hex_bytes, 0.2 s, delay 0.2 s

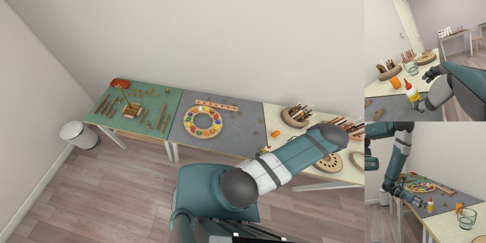R 555 805 254, 37 47 80, 92 -4 -40, 60, tips 15 9 125, 24 84 126, 6 85 126. Base. Camera 873, 0 85 53, 100 0 0

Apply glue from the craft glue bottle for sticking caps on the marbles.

7F68008018008008005F2800800800800800800800800800800800800
